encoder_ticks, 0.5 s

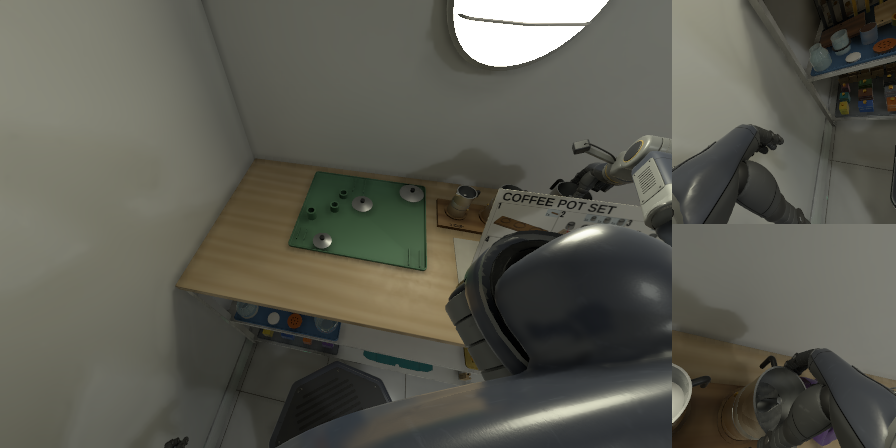R joints 98 84 -91 40 83 -48 7, 257 -842 958, 0 0 -100, 45 -89 0, 80, tips 16 -6 125, 23 89 126, 7 89 126, -10 43 56, -22 42 51. L joints -35 -54 21 76 12 9 20, 140 362 602, 0 0 -100, -100 -10 0, 96, tips 15 12 123, 21 -106 124, 4 -106 125, -13 -107 122, -28 -104 102. Torso joints 602. Base. Camera 98 -33 1456, 55 -25 -80, -41 -91 0
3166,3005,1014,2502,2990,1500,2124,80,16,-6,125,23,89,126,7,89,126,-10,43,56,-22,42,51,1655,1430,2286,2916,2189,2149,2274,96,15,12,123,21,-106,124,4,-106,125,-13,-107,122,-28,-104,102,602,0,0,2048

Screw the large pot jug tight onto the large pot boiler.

3135,2969,1136,2372,3124,1443,1715,65,17,36,126,21,60,123,6,65,121,-10,43,56,-21,42,51,1656,1430,2286,2916,2189,2148,2273,96,15,12,123,21,-106,124,4,-106,125,-13,-107,122,-28,-104,102,603,0,0,2048
